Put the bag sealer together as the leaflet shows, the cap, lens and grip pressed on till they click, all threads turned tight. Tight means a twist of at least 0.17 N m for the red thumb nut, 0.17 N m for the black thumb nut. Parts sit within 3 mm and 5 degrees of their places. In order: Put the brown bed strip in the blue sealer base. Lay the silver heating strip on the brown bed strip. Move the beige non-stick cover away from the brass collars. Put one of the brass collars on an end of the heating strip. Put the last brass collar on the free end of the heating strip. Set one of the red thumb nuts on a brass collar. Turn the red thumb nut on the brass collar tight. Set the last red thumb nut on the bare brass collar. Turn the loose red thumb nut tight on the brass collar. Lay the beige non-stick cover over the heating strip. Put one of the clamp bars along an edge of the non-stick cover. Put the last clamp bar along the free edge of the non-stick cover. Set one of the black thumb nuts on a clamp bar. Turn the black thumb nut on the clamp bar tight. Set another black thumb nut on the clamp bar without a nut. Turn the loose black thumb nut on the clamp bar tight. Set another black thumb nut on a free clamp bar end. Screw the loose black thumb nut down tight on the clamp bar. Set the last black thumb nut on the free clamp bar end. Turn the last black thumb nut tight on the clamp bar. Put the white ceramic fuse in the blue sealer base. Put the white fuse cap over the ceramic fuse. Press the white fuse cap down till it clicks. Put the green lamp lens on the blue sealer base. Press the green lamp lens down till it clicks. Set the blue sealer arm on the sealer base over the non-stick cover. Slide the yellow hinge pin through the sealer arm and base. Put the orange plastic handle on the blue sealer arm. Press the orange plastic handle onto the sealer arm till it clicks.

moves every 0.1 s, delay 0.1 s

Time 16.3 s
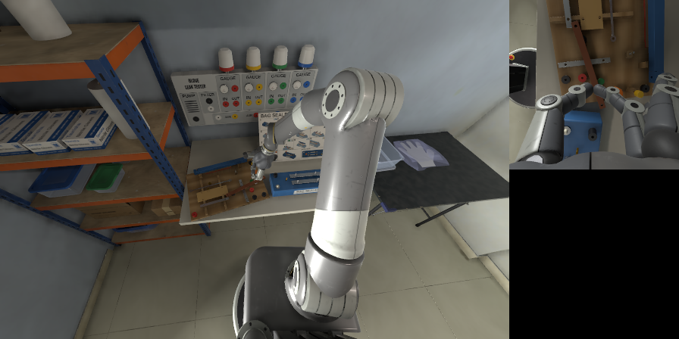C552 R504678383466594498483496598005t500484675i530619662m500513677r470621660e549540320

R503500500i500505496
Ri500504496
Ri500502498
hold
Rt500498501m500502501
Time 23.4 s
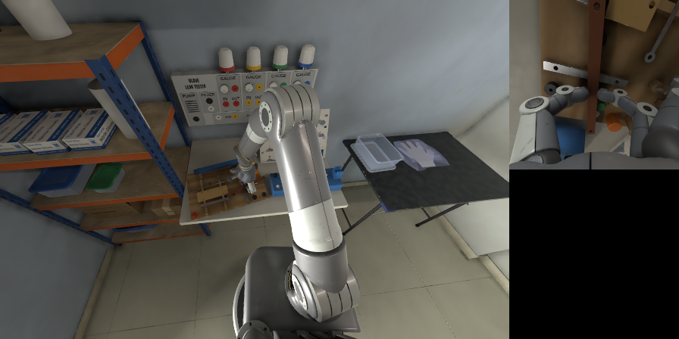C552 R489701380498600503448496585012t500479658i530623658m500514660r470622659e518551328

Rr500495504
Ri500497503
Ri500497502r500497502
hold
Ri500501499r500499501
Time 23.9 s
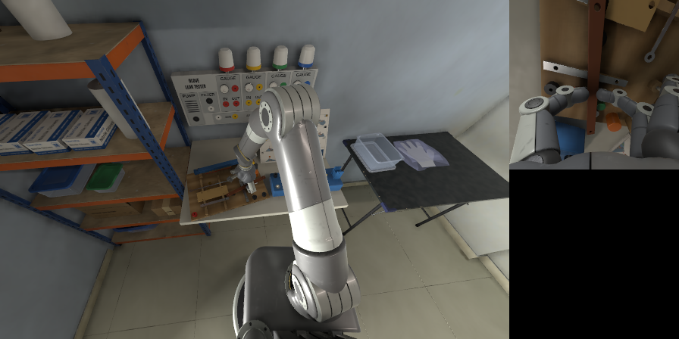C552 R489701380498600503448496585011t500479658i530616664m500514660r470616664e518551328

hold
R500497500
R500493500
R500485500
R501478499t500504499i500503498m500493497r500498501
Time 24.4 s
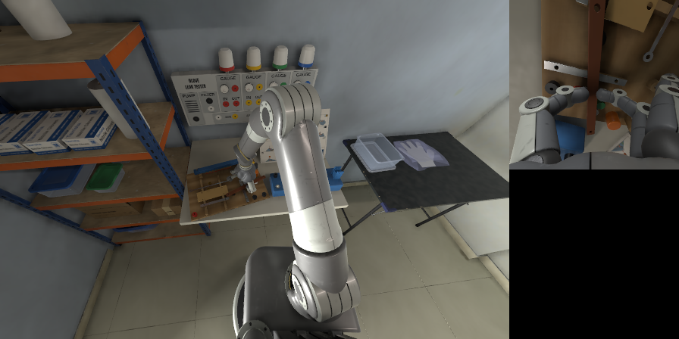C552 R489699380498600503448496585011t500479658i530616664m500514660r470616664e518549326

R504472500t500505498i500502498m500493496r500497502
R508468501499501500500t500506498i500501499m500492496r500497502
R514464502499503500500i500499501m500491495r500497502
R520462502499504500500t500507497i500495503m500490494r500496502
R526460501499505500500i500496503m500489494r500496503
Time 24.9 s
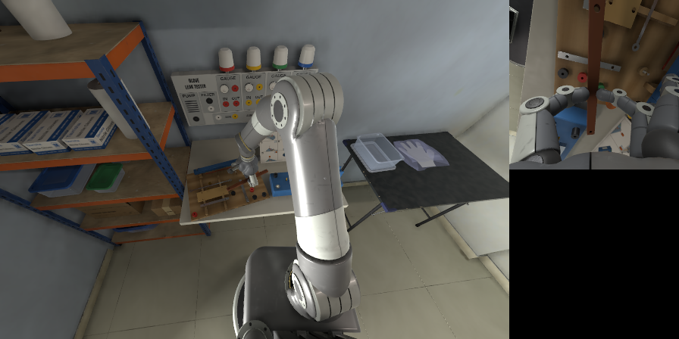C552 R494681380498600503451497587010t500480658i530617663m500514660r470612667e525539316

R531459502499506500500
R534461503499506499500t500508496i500495503m500487493r500497502
R536464503499506499500i500496503m500487492r500496502
R539471503499507500500t500509496i500495503m500485492r500496502
R544479504499507500500t500510495i500495503m500485491r500497502
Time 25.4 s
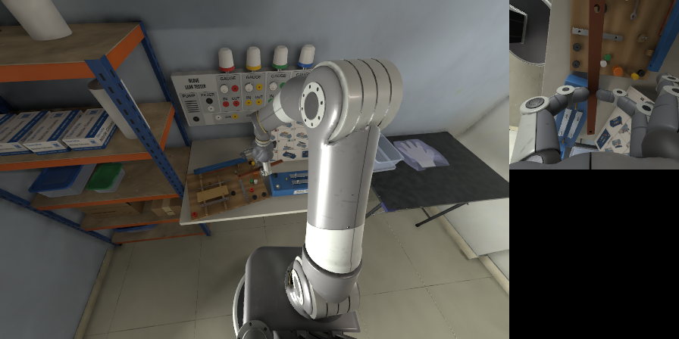C552 R512660382499600503461497592010t500480658i530610668m500514660r470606670e535530304

R549489504499507499500
R551496505499506499500i500496502m500483490r500497502
R552500504499506499500t500511494i500495502r500496502
R553501504499507499500i500495503m500482489r500496502
R552506504499507500500t500512493i500495503m500481488r500496502
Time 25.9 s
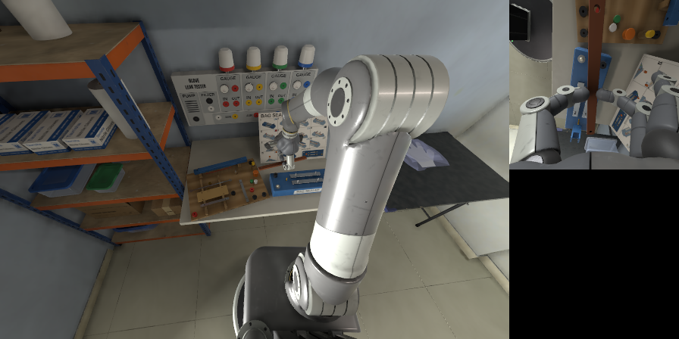C552 R540656384499600501473499596010t500480659i530602672m500514661r470602673e542530303

R548512504500506500500
R544520503500506499500t500513493i500496502m500480487r500496502
R539527503499506499500
R531532502500505499500
R522533502500504499500i500497501r500497501
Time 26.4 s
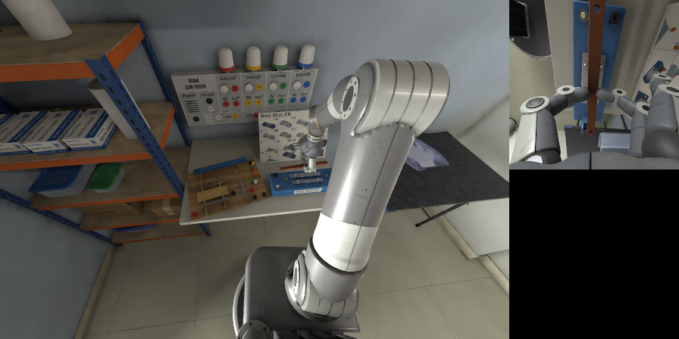C552 R565666386500600499485500599010t500480659i530598675m500514661r470597675e550535313

R512529500
R506524500
R502517500501500500500
R500509500
R499504500
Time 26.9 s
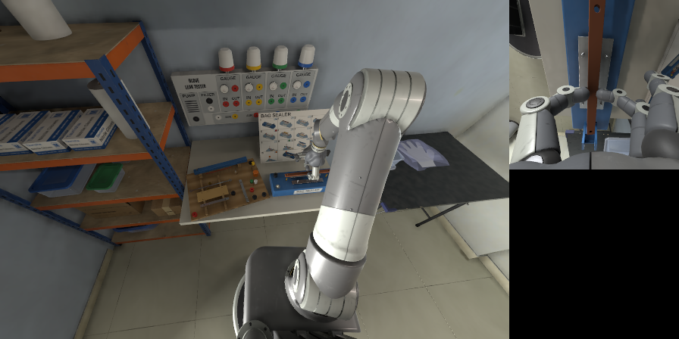C552 R570680387500600500488500599010t500480659i530595676m500514661r470594676e553541319

hold
R500500500
hold
hold
hold
hold
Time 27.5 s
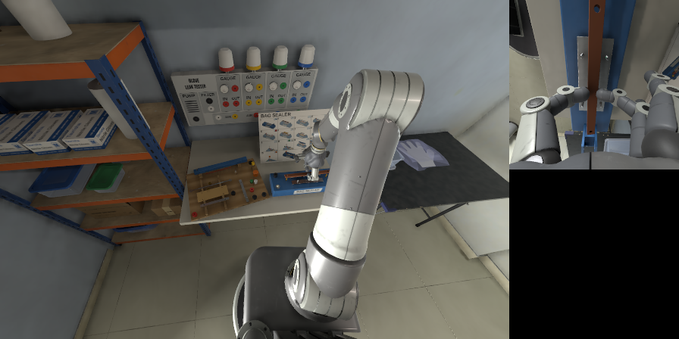C552 R570680387500600500487500599010t500480659i530595676m500514661r470594676e553541319

R499499500
hold
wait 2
R501503500
R501506500501501500500
R501508500
